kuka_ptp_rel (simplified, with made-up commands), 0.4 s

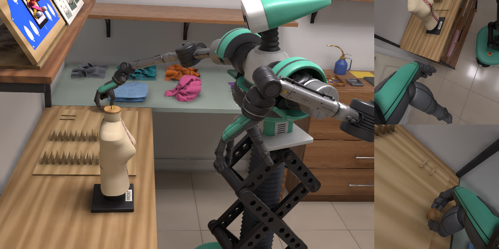R joints 58 67 -76 32 126 -35 -41, 476 -704 37, 1 0 -100, 97 -25 1, 25, tips 15 25 124, 24 65 125, 6 66 125, -10 43 56, -22 42 51. L joints 69 97 -42 98 109 -101 -44, 338 494 362, -23 27 -93, -60 72 36, 96, tips 15 12 123, 21 -106 124, 4 -106 125, -13 -107 122, -28 -104 102. Torso joints 288. Base. Camera 843 1387 910, -32 -85 -41, -94 33 6

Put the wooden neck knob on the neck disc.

R: PTP_REL {A1 2.50, A2 5.26, A3 -1.74, A4 8.48, A5 -4.58, A6 0.14, A7 6.30}
R: GRIP(10.1)
L: PTP_REL {A1 0.00, A2 0.18, A3 -0.07, A4 0.07, A5 0.12, A6 0.09, A7 -0.08}
